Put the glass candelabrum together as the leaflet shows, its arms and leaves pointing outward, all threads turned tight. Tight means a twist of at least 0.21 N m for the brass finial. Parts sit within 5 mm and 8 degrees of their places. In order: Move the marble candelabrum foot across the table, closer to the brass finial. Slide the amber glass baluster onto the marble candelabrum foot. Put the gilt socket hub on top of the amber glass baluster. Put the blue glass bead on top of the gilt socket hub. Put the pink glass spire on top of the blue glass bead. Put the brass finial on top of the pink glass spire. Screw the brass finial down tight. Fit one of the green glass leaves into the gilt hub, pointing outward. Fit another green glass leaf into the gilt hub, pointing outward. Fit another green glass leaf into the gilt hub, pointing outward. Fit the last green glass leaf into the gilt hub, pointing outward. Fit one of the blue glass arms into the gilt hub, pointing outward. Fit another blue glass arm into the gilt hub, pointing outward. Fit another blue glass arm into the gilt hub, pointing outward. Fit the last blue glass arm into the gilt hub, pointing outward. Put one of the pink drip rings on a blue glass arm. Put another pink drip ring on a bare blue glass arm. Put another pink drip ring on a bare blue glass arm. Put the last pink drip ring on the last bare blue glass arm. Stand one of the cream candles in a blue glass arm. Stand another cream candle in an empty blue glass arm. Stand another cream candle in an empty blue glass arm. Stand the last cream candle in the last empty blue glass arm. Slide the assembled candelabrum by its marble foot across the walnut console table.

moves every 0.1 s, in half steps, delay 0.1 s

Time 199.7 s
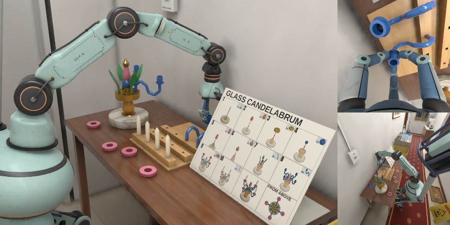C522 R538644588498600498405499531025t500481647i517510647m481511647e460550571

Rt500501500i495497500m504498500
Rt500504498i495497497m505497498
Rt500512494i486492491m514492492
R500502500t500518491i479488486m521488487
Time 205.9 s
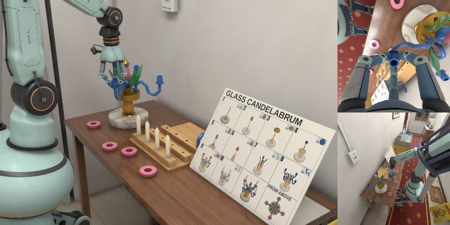C522 R446612603501600505587497550018t500484646i514508646m484509646e388510547

hold
hold
hold
R500506500
R500512500
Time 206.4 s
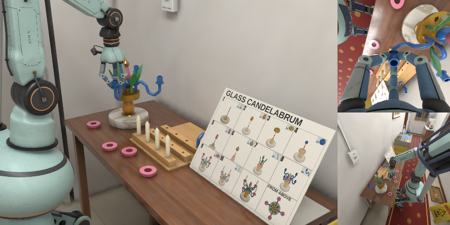C522 R445612603501600505587497549018t500484646i514508646m484509646e388510547

R500516500498500500500
R500514502
R500508502t500518491i478485484m523487485
hold
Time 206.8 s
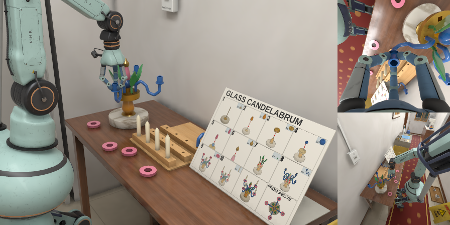C522 R446615603501600504587497549018t500484646i514508646m484509646e390510549

hold
hold
R500500500t500514493i483489489m517490490
Rt500505498i494496497m506496497
Rt500499500i501501500m499500500
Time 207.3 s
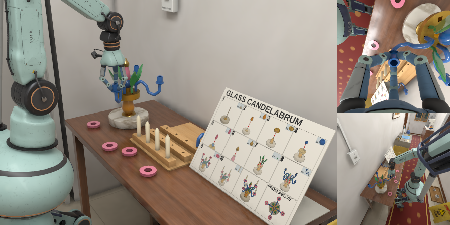C522 R446616603501600504587497549018t500483646i515508646m484509646e390510549

Rt500497500i503502500m498502500
Rt500495500i504502500m496502500
Rt500488500i511506500m490506500
Ri509505500
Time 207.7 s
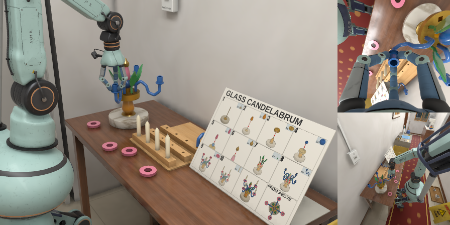C522 R446616603501600504587497550027t500479646i518510646m481511646e390510549

Rt500493500m495503500
hold
hold
hold
hold
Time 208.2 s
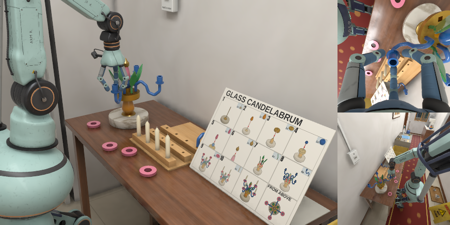C522 R446616603501600504587497550044t500470647i526515646m474515646e390510549

R500476500
R502452500
R514440495
R531444489
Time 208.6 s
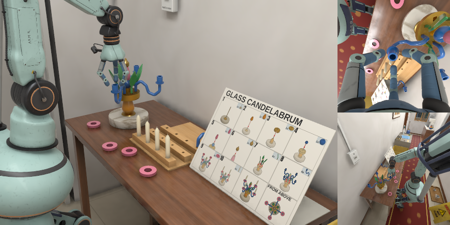C522 R447607603501600504587497550044t500470647i526515646m474515646e387510547

R561476482498502502500
R584510476496504502500t500499500i501501500m499501500
R596526473
R596530473498504500500
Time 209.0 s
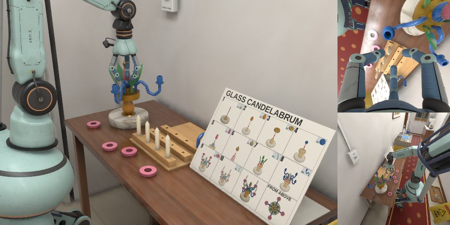C522 R463606598499600503588499548046t500469647i527515646m473515646e394511555

R596532471
R596532471498504498500
R596532471498504498500
R594532471498504498500
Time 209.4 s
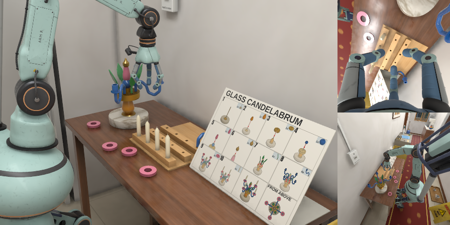C522 R484613592499600502589500545046t500469647i527516646m473516646e410515562

R596532471498504500500
R596532471
R598534471498502498500
R596534471498504498500
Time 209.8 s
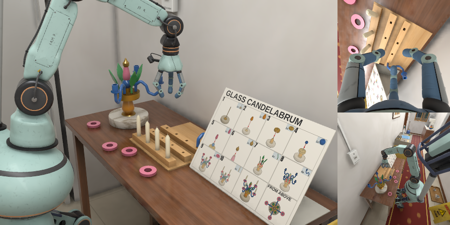C522 R504619586498600501590501543046t500469647i527516646m473516646e428522566

R596532473498504498500
R596532473498504498500
R596532471498504500500
R596532471
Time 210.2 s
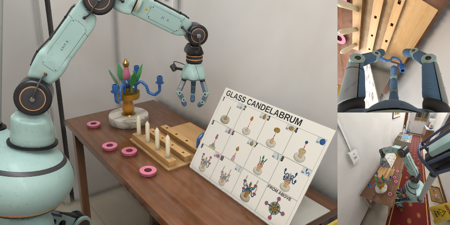C522 R525626580497600500591503541046t500469647i527516646m473516646e446534566

R594532473498502498500
R588530474498504498500
R570524479
R549518485498502498500
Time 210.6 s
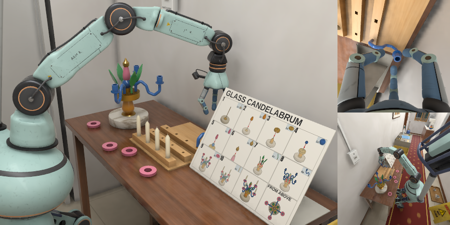C522 R543632574496600499592504539046t500469647i527516646m473516646e461550564

R528510493
R512504499
hold
hold
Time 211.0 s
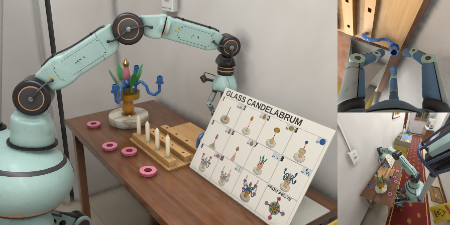C522 R547633573497600498592503538046t500469647i527516646m473516646e464554564

hold
R500516500502500498500
R502532500
R502540500
R500540500t500505500i496498500m504498500
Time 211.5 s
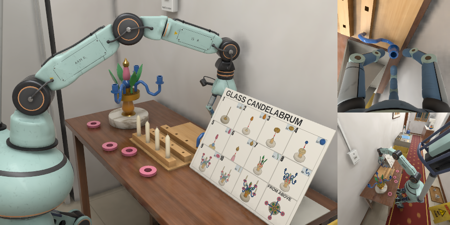C522 R547639573498600499592502538046t500469647i527516646m473516646e465555564

R500532500
R500522500t500505500i496498500m504498500
R500512500t500505500i496497500m504498500
Rt500505500i496497500m504498500
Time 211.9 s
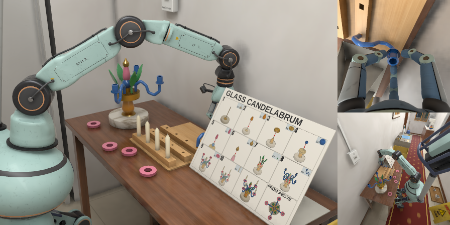C522 R547644573498600499592502538036t500475647i523513646m477514646e466557564

Rt500505500i496497500m504498500
Rt500505500i496498500m504497500
Rt500505500i496498500m504497500
R500502500t500500499i496498500m504497500
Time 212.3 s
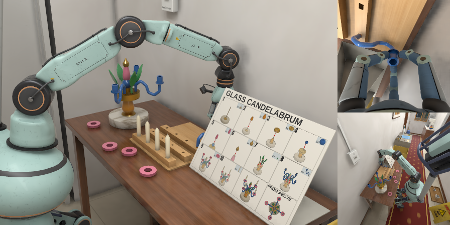C522 R547644573498600499592502538025t500480647i518510647m482511646e466557564

Rt500499499i496498500m504498500
Ri496498500m504498500
Ri499500500m501500500
Rt500508497i491495495m509495495
Rt500515494i482490489m517490489
Rt500519491i477487484m523487485
hold
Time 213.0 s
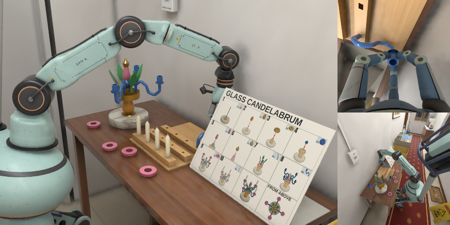C522 R547644573498600499592502538019t500481646i514508646m485508646e466557564

Ri478487486
R500496500
R500480500
R502462500
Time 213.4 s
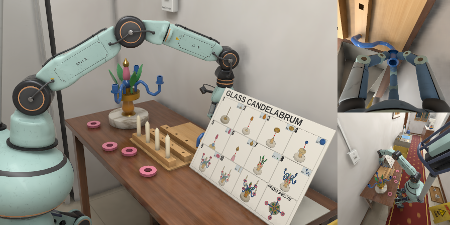C522 R547644573498600499592502538018t500481646i514508645m486508645e466557564

R502452500
R498448502500498500500
R487438507500494500500
R473430515500488500500
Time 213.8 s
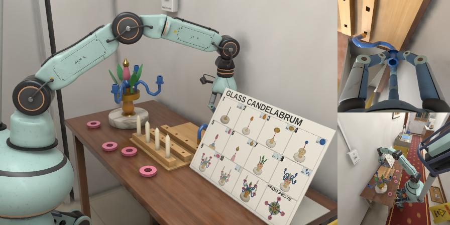C522 R546631574499600499592502540018t500481646i514508646m486508645e463551564

R452434527500478500500
R437442534502472500500
R429444539502468500500
R429444539500468500500
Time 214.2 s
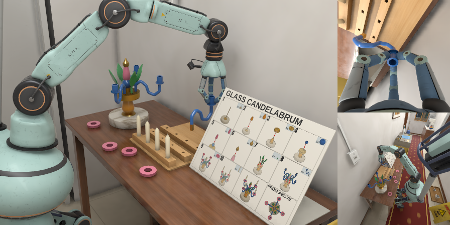C522 R534618580500600499582500557018t500481646i514508646m486508645e450538566

R429444539500468500500
R429444539500468502500
R429444539500468502500
R431444539500468502500
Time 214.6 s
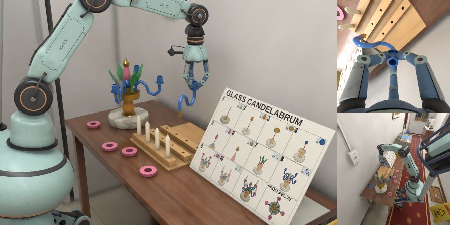C522 R518606589501600499566500575018t500481646i514508646m486508645e435527567

R431444539500468502500
R429444539500468502500t500518491i479489487m522489487
R429444539500470500500
R429444539500470500500
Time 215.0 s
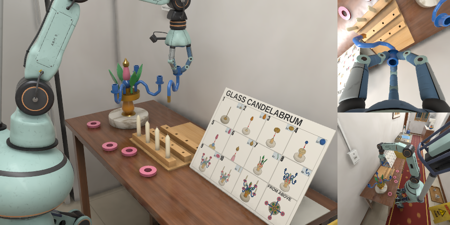C522 R505595596501600500549500587018t500481646i514508646m486508645e425521567

R431446539498468502500
R431448539498468502500
R429450541500468500500
R425454541500468500500
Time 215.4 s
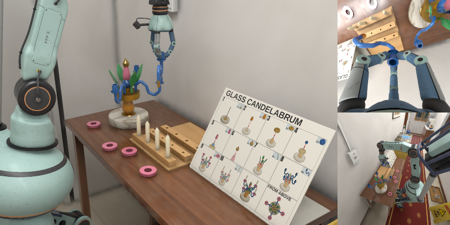C522 R489583604502600499527501596018t500481646i514508646m486508646e413516565

R423462541500468502500
R422468543500466502500
R418476546500466500500
R422482543500470500500
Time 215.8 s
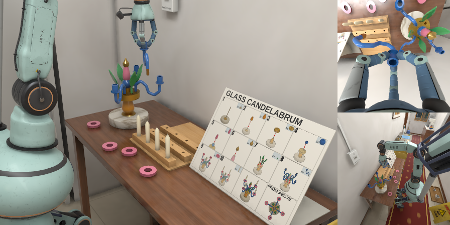C522 R470575615503600499499501600018t500481646i514508646m486508646e401512560

R450490527500482502500
R485496509500494502500
hold
R502500500500500502500
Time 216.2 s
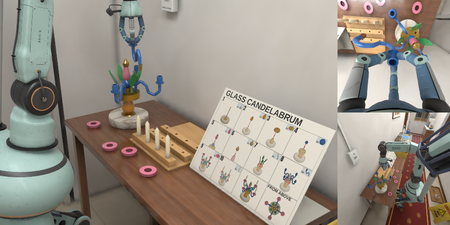C522 R464574618503600499490501600018t500481646i514508646m486508646e399512558

hold
R494500503500498500500
R466498519500486500500
R433496538500474500500t500519490m521488487
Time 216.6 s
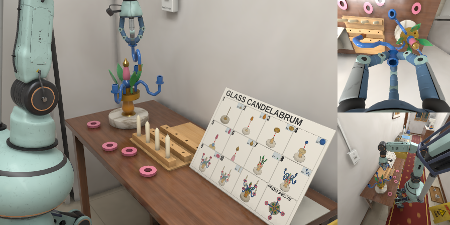C522 R461574620502600499486501599018t500481646i514508646m486508646e399512557

R416498546500470498500
R412500546498468500500
R414500546498468500500
R416500548500468500500
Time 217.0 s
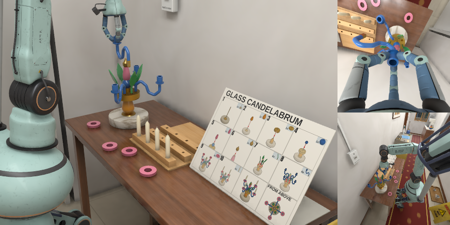C522 R442573630504600499463503593018t500481646i514508646m486508646e398511554

R414500548500468502500
R414500548500468502500
R414500548500468500500
R416504548500466500500
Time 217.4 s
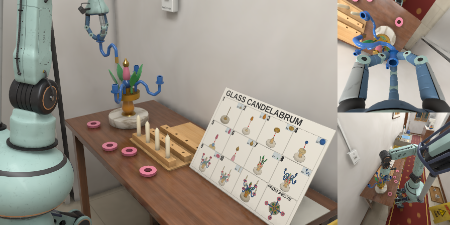C522 R423574640504600499442503582018t500481646i514508646m486508646e399512556

R420518544498464502500
R429538539498460502500
R448566529498460500500
R473586515500462500500
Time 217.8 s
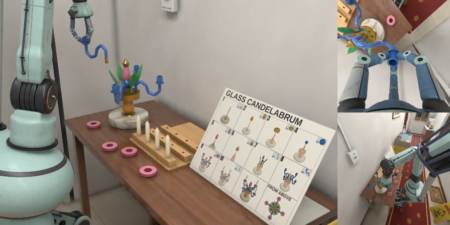C522 R408582648505600499422505562018t500481646i514508646m486508646e400513562

R492592505500466502500
R506592497500470500500
R528574493500480500500
R543552490500488500500
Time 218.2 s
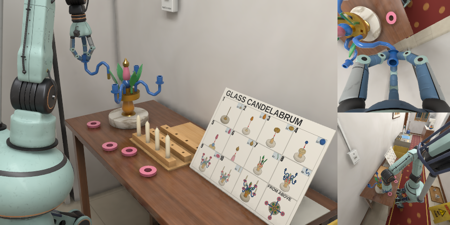C522 R410601648505600500410505543018t500481646i514508646m486508646e400513565

R545532488
R537518491
R522508494
R510504497
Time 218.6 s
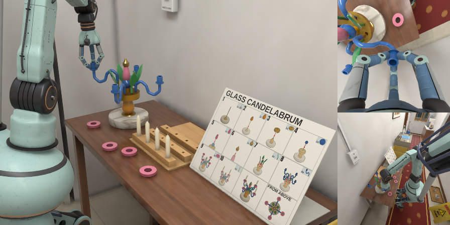C522 R417606646505600500409504541018t500481646i514508646m486508646e401513566

Ri479490488
hold
hold
hold
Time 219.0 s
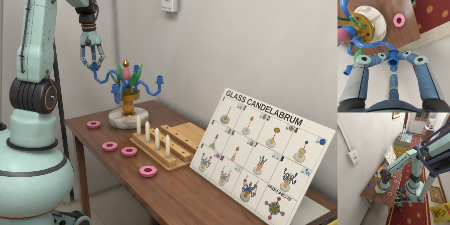C522 R418606646505600500409505542018t500482646i514509646m486509646e401513566

hold
R498508502
R496518502500498502500
R498516502
R500506500
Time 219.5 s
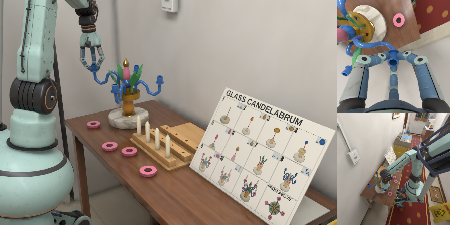C522 R417609646504600500409504541018t500482646i514509646m486509646e401514567

hold
hold
hold
R500502500498498502500
R500506500498498504500
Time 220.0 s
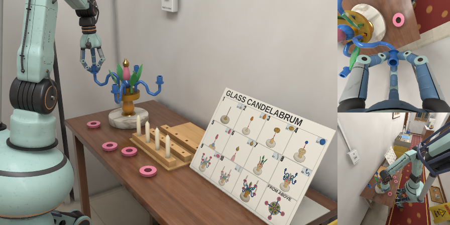C522 R417609646504600500409504541018t500482646i514509646m486509646e401514567

R500508500
R500508500
R500508500
R500508500
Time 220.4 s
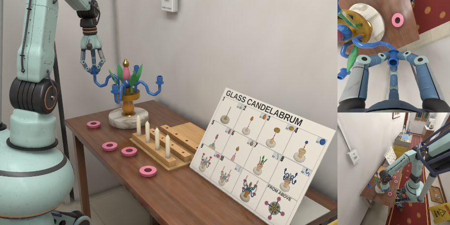C522 R417611647502600499408502540018t500482645i514509646m486509646e402514568

R500508498
R500508498
hold
Ri479488487m522489487
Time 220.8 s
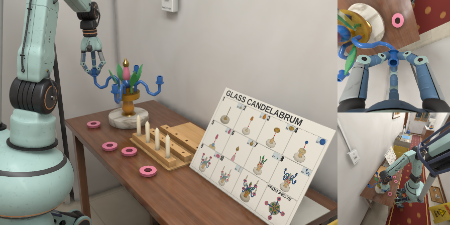C522 R417612646502600499408502540018t500482645i514509646m486509646e402514569

R500500502
hold
hold
hold
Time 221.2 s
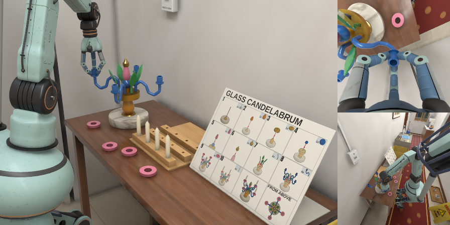C522 R417613647502600499408502540018t500482645i514509646m486509646e402514569

R500506500
R502514500500500502500
R502516500
R502514498500500502500
R500508498502500502500
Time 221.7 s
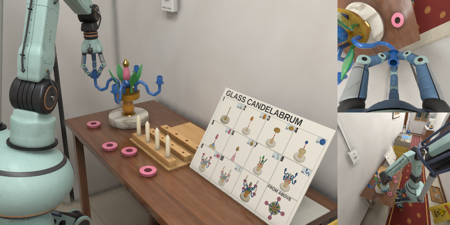C522 R418615647501600499408501540018t500482645i514509646m486509646e402515570

hold
hold
R500500500t500514493i483491491m517491491
Rt500505498i494497498m506497498
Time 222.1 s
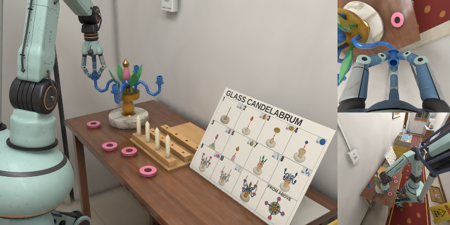C522 R418616646500600500408500540018t500482645i514509646m486509646e402515570

Rt500499500i501500500m499500500
Rt500497500i503501500m498501500
Rt500495500i504502499m496502499
Rt500488500i511506499m489506499
